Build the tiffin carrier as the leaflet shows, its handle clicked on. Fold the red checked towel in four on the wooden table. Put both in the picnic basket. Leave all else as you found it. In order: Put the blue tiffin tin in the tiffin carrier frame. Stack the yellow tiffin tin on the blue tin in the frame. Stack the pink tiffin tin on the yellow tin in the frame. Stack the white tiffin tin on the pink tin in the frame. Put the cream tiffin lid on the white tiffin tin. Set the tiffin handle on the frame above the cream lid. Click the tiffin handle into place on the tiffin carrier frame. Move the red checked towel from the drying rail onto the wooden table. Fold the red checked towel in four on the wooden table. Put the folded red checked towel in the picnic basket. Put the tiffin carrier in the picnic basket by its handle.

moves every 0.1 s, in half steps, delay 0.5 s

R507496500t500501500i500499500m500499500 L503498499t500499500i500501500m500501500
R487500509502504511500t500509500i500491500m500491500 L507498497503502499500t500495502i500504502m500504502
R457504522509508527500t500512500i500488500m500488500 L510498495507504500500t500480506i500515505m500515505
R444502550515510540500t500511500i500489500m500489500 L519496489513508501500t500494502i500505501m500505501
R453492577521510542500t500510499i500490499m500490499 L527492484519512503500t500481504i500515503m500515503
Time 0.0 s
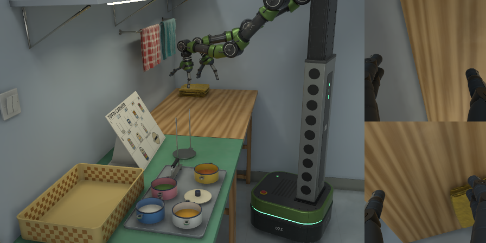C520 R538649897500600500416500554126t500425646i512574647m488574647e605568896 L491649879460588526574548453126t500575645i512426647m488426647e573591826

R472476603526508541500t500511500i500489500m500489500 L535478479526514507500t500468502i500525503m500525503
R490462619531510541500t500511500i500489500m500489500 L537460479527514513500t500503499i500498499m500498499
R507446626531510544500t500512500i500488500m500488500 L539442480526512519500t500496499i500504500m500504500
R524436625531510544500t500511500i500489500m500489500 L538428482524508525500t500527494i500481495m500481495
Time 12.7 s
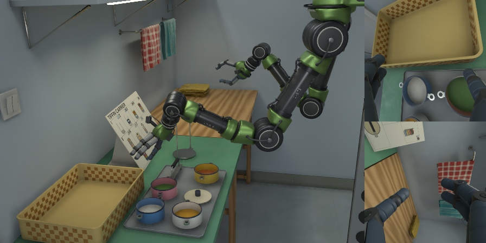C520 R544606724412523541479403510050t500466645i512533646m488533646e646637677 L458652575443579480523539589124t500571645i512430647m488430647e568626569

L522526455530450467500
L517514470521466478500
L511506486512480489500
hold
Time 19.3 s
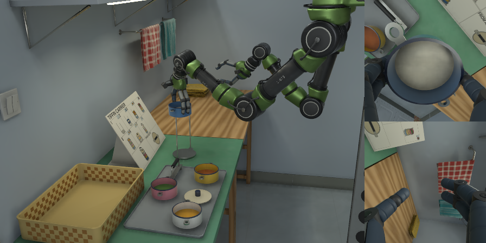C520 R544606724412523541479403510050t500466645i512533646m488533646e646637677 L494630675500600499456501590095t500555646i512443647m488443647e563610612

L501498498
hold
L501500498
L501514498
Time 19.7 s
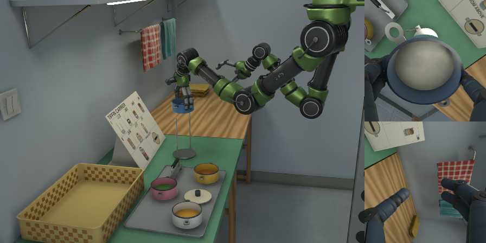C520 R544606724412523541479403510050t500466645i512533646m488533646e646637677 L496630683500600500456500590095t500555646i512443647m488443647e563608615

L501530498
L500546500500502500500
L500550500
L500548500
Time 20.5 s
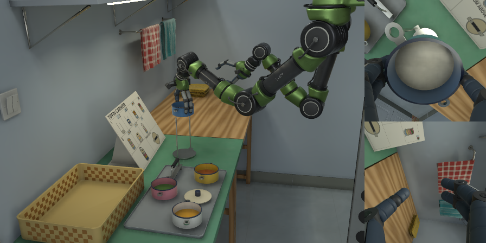C520 R544606724412523541479403510050t500466645i512533646m488533646e646637677 L495637684500600500457500590095t500555646i512443647m488443647e564610614

L502576497
L502594497
L502600497
L501602498
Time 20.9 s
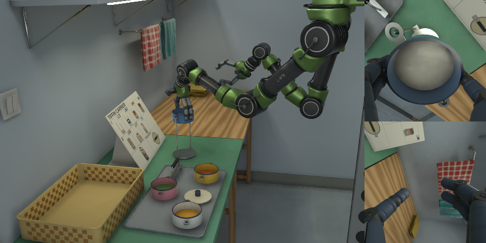C520 R544606724412523541479403510050t500466645i512533646m488533646e646637677 L495645684500600500457500590095t500555646i512443647m488443647e566611613

L503602499
L503600499
L502592497
L502572497
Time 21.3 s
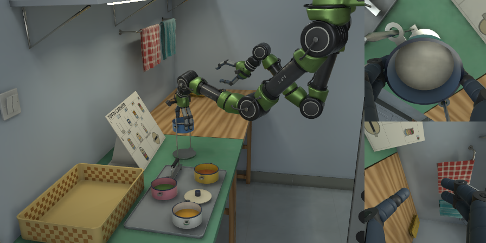C520 R544606724412523541479403510050t500466645i512533646m488533646e646637677 L495657684500600500457500590095t500555646i512443647m488443647e567613611

L502550497t500481500i500516501m500516501
L501530498t500494501i500505501m500505501
L501520498t500501500i500499500m500499500
L501510498t500502500i500498500m500498500
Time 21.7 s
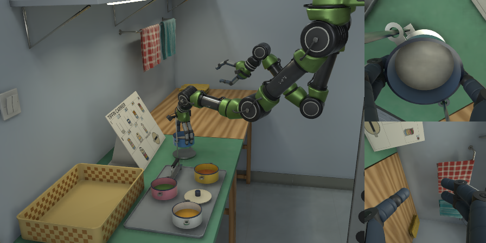C520 R544606724412523541479403510050t500466645i512533646m488533646e646637677 L495675684500600500457500590095t500555646i512443647m488443647e568614611

Lt500503500i500497500m500497500
Lt500504500i500496500m500496500
Lt500513500i500490500m500490500
Lt500511500i500492500m500493500
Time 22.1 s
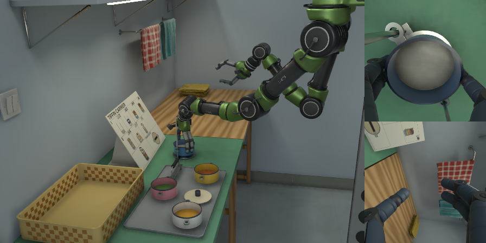C520 R544606724412523541479403510050t500466645i512533646m488533646e646637677 L495685684500600500457500590098t500557646i512442647m488442647e567613611

Lt500507500m500495500
hold
hold
L502498497
hold
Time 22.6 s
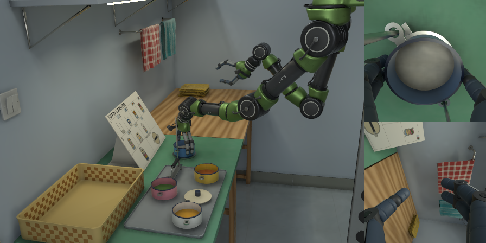C520 R544606724412523541479403510050t500466645i512533646m488533646e646637677 L495685684500600500457500590110t500563646i512436647m488436647e567613611

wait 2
L501480498
L501456498
L501420498
L501392498
L501372498
L501364498
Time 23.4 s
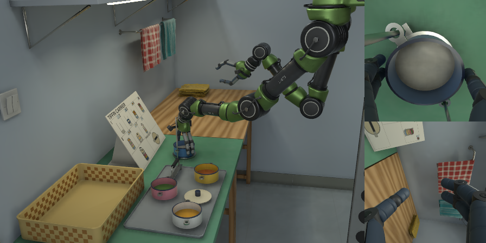C520 R544606724412523541479403510050t500466645i512533646m488533646e646637677 L495685683500600500457500590122t500570646i512431647m488431647e567614611

L501360498
L501360498t500501500i500499500m500499500
L503360495
L506368483
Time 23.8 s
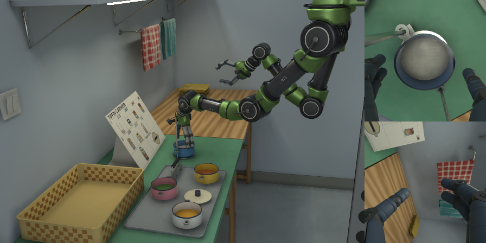C520 R544606724412523541479403510050t500466645i512533646m488533646e646637677 L495672683499600500457499590122t500570646i512431647m488431647e568615610

L522402443498498499500
L538442396498494499500
L552478363499492497500
L558494347501490498500
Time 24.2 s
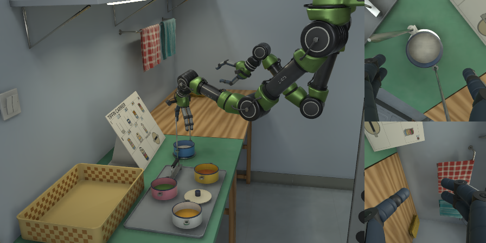C520 R544606724412523541479403510050t500466645i512533646m488533646e646637677 L495649683499600501457499590123t500571646i512430647m488430647e566612612

L559514345499490497500
L557532349498492499500
L551566364498492499500
L546594380498492499500
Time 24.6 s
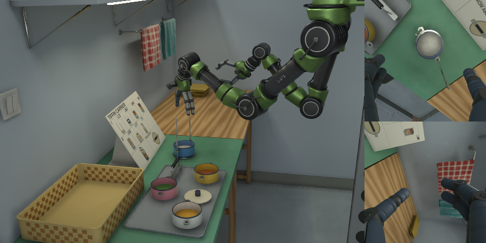C520 R544606724412523541479403510050t500466645i512533646m488533646e646637677 L499633673499600500455500589124t500571646i512430647m488430647e568617606

L542616394498490499500
L539624402498490499500
L536624407498490499500
L533618415498492499500
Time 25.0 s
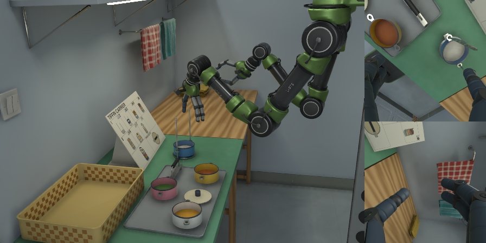C520 R544606724412523541479403510050t500466645i512533646m488533646e646637677 L508635647500600501450499587124t500571646i512430647m488430647e580629591

L527594432500494500500
L520568454
L512536474
hold
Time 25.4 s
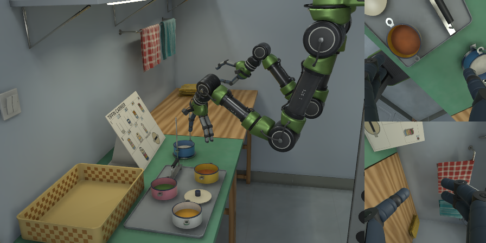C520 R544606724412523541479403510050t500466645i512533646m488533646e646637677 L514652631500600500446500584124t500571646i512430647m488430647e592635581

hold
hold
hold
L502518501t500499500
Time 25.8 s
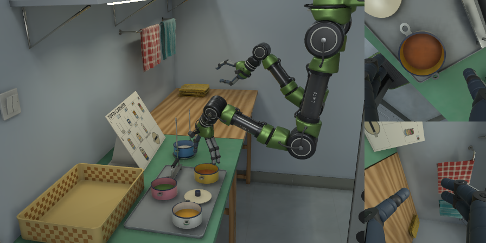C520 R544606724412523541479403510050t500466645i512533646m488533646e646637677 L519670618500600500443500582124t500571646i512430647m488430647e606638573

L502540501499498502500t500493502i500505501m500505501
L502558504t500497500i500503500m500503500
L502564504t500494501i500504501m500504501
L502558501t500485502i500511502m500511502
L501550498t500499500i500501500m500501500
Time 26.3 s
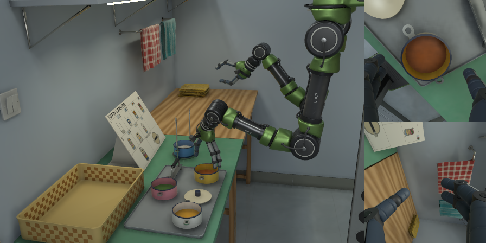C520 R544606724412523541479403510050t500466645i512533646m488533646e646637677 L519671617500600500443500582124t500571646i512430647m488430647e607638572

L501532498t500494501i500506501m500506501
L503518499t500507498i500501498m500501498
Lt500506498i500507498m500507498
L503500499t500505499i500503499m500503499
